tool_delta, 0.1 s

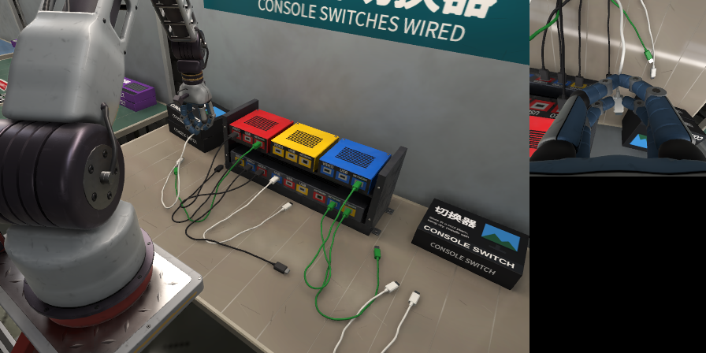R -198 494 923, 0 100 1, -92 0 38, 0, tips 19 -2 146, 18 6 148, -18 13 146, -18 -12 146. Base. Camera 1481, 1 59 80, 100 -2 0

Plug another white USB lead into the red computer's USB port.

R511451492500500511500t500539467i500447446m500449455r500552454
